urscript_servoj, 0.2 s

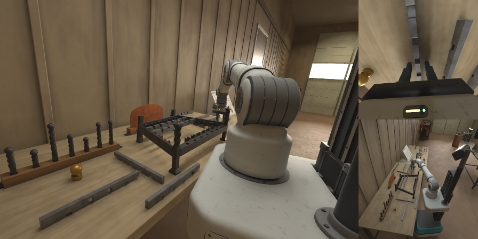R joints 74 73 41 -7 56 -146, 247 -761 18, -6 -19 -98, 97 -26 -1, 34. Torso joints 511. Base. Camera 98 434 329, 35 -90 -26, -92 -38 7
servoj([1.2993, 1.2825, 0.7220, -0.1282, 0.9725, -2.5486])
rq_move(177)
set_torso([0.511])
set_base([0.000, 0.000, 0.0000])

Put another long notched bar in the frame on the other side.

servoj([1.2993, 1.2835, 0.7208, -0.1282, 0.9733, -2.5487])
rq_move(255)
set_base([0.000, 0.000, -0.0001])
